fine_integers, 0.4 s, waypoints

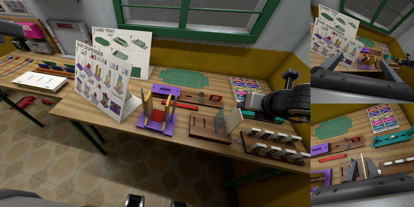R 438 -288 188, 61 -5 -79, -12 -99 -2, 30. L 319 315 446, 77 -41 -50, -33 -91 24, 110. Base. Camera 118 10 524, 65 8 -75, 12 -99 0
43822,-28775,18751,29504,-1830,10168,2976,31941,31510,44602,24220,-2543,13092,11000,0,0,0

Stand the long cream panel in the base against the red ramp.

43914,-28722,14194,29491,-1854,10163,2976,31943,31516,44607,24216,-2540,13092,11000,-1,1,0
